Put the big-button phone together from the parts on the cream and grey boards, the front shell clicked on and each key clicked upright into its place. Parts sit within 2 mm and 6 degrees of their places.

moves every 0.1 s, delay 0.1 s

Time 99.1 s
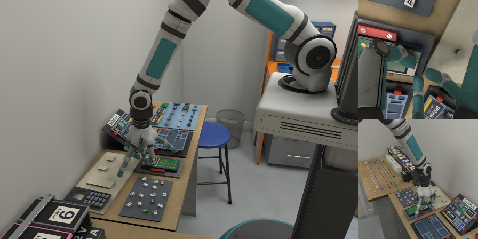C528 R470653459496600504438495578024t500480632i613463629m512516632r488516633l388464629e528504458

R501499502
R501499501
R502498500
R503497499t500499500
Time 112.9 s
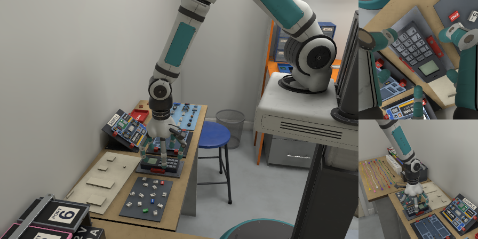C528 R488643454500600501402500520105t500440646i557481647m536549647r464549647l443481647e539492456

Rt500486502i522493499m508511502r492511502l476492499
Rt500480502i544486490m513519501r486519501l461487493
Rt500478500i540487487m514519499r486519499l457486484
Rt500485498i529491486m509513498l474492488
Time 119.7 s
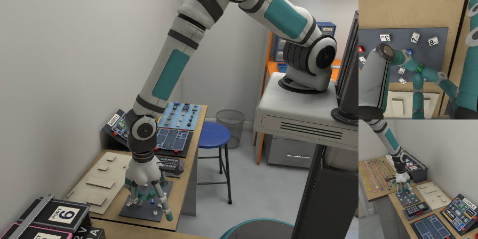C528 R479649411500600500412500452011t500487633i599467640m508511633r492511633l400467639e534502434

R508499547500471500500
R508499547500471500500
R509499547500470500500
R508499547500470500500
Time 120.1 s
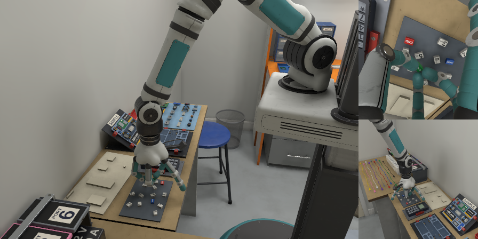C528 R482649431500600500441500419011t500487633i599467640m508511633r492511633l400467639e534499445

R508500544501472500500
R507500535501477500500
R505501525500484500500
R503503513500492500500
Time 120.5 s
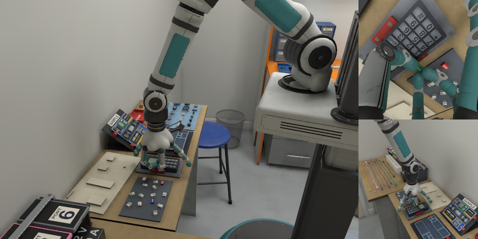C528 R485649447500600500472500404011t500487633i599467640m508511633r492511633l400467639e534497452

R501504504
R501503500
R501502500t500502499
Rt500501500m500499500r500499500
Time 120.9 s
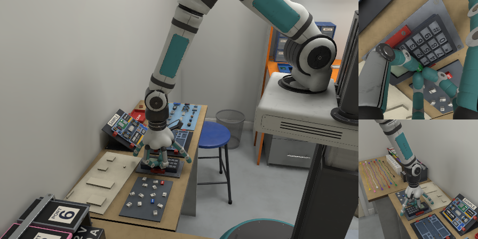C528 R486651450500600500479500402011t500487633i599467640m508511633r492511633l400467639e533498454

Rt500499500m500501500r500501500
Rr499501500
Rt500498500m501501500
Rt500498500m501501500r499502500
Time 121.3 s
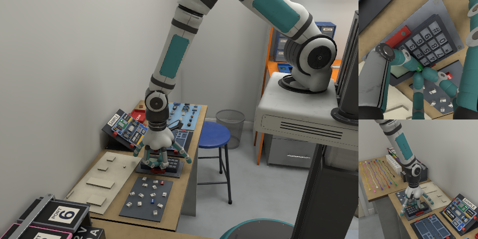C528 R486651450500600500479500402012t500486633i599467640m508512633r492511633l400467639e533498454

Rt500497500m502503500r498503500
Ri503499498m502502500l497499498
Ri508498494l492498495
Ri510497492l491497494
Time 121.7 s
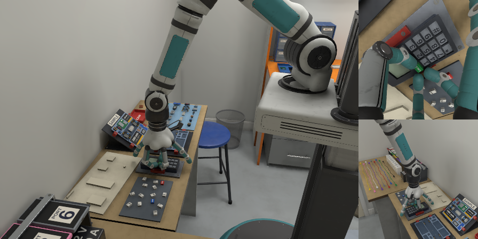C528 R486651450500600500479500402019t500483633i601467639m510514633r490514633l399467638e533498454

R501498501i509497493l492498493
R497494501i506498495l495499495
R494490502i504499497l497499497
R496492502
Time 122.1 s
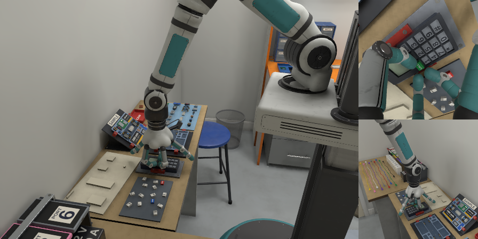C528 R484650450500600500479500402019t500483633i611464631m511514633r489515633l392465633e533498454

hold
hold
R500497488500498500500l496499496
R500496473500495500500
